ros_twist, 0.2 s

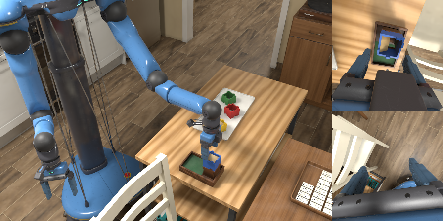R 512 -284 146, 37 -6 -93, -50 -85 -14, 94. L 666 318 156, 1 0 -100, 42 -91 0, 77. Base. Camera 1397 -328 1201, -65 39 -65, 54 84 -4

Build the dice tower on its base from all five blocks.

right_twist: {linear: {x: -0.059, y: -0.007, z: 0.003}, angular: {x: -0.13, y: -0.61, z: 0.01}}
right_gripper: {position: 0.094}
left_twist: {linear: {x: -0.056, y: 0.054, z: 0.120}, angular: {x: 0.18, y: -0.29, z: 0.51}}
left_gripper: {position: 0.077}
cmd_vel: {linear: {x: 0.000, y: 0.000}, angular: {z: 0.00}}
